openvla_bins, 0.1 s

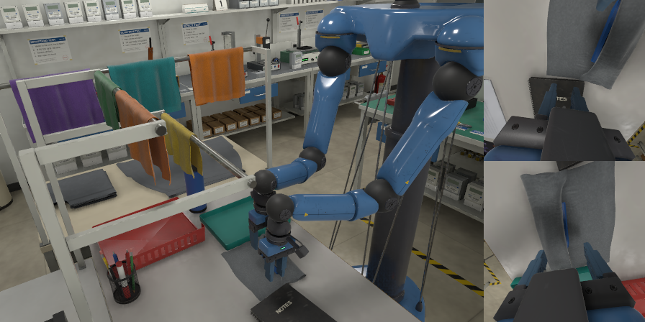R 78 263 1165, 5 89 44, -86 26 -44, 74. L 97 328 1023, -2 91 41, 86 -19 47, 30. Base. Camera 834, -5 -89 -45

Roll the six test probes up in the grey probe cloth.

132 130 127 128 128 128 219 128 128 125 127 127 130 82 128 128 128
